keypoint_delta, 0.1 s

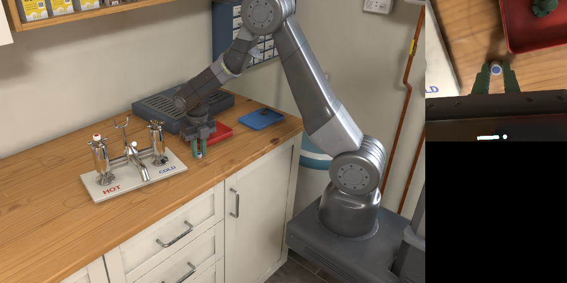R -57 692 1064, 0 100 0, 84 0 54, 20. Camera 708, -1 52 85, 100 2 0

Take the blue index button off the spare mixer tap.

R500501500484499490515500509
